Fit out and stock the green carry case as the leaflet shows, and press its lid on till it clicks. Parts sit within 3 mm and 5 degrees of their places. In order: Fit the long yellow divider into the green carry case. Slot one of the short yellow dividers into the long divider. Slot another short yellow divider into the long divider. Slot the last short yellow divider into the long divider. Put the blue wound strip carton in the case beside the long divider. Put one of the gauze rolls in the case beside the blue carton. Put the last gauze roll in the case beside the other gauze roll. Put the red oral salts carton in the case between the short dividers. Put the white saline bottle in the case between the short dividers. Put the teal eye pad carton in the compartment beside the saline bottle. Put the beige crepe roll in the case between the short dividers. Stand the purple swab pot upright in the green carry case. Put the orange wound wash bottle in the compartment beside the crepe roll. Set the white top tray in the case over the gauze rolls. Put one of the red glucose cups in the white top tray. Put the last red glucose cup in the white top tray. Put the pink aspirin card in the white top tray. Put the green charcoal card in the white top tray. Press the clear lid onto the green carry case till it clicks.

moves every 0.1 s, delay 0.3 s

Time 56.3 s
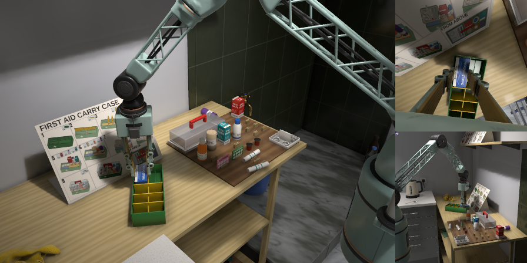C532 R446692493500600500599500512044e529525476

R500500500500500500509
hold
hold
hold
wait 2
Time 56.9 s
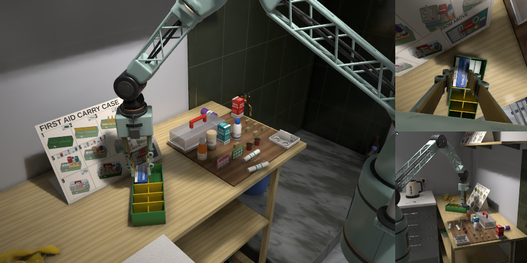C532 R446692493500600500599500512046e529525476

R500496500
R500488500
R503479501
R510474503500502500500
R524476508501506500472
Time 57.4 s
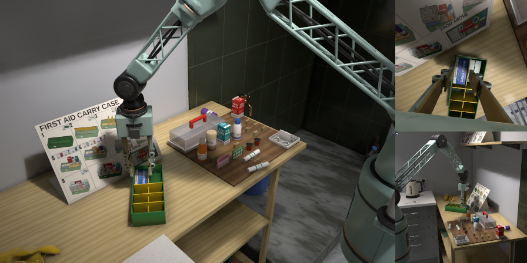C532 R446691493500600500599500512053e529524476

R541482514502511501500
R553490518503514501500
R558495519503515500500
R558499519504516499500
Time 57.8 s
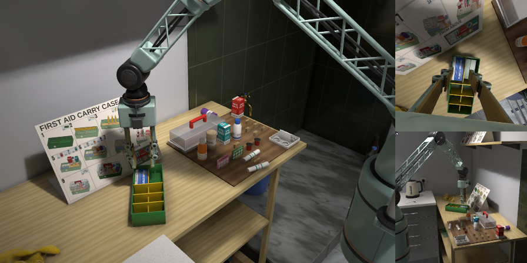C532 R451682494499600501600501508052e535516476

R559500520504516499500
R559500520504516499500
R560500520504516498500
R560500520504516497500
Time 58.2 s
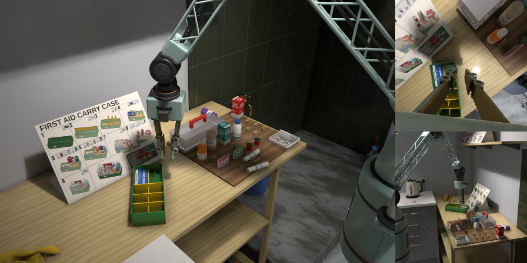C532 R471679501497600505599504489025e549503479

R559500520504516497500
R559500520504516497500
R559500520505516497500
R559501520505516496500
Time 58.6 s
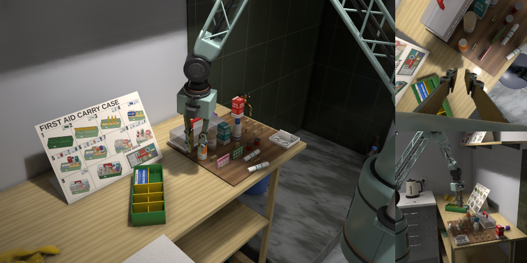C532 R499679511497599511593507464025e560494483

R559501520504515496500
R555507519504515496500
R549517517504513496500
R536527513503510496500
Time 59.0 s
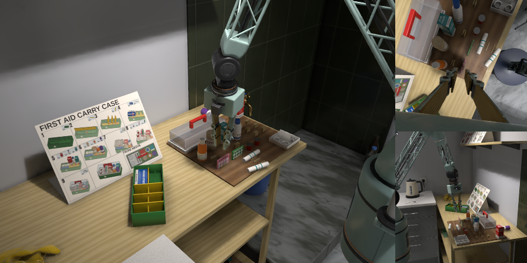C532 R525679520501599516582508444025e570489488

R522531508502506497500
R509527503502503498500
R502520501502501498500
R500512501
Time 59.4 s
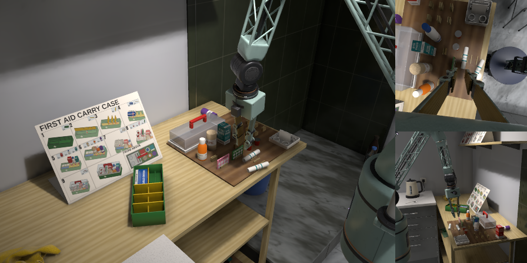C532 R545685527507598519571509430025e571490495

R500507501
R500504501
R500502501
hold
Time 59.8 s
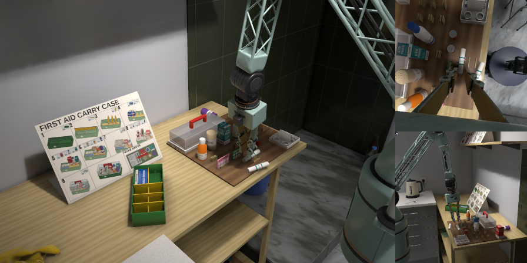C532 R548694528509598520569509428025e564497499

hold
hold
hold
hold
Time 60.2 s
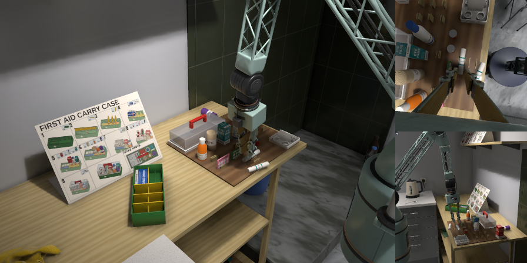C532 R548695529509597521569509428025e562498500

hold
R500505502
R501511503
R501517504
R502518504
R501515504
R500509503500500500488
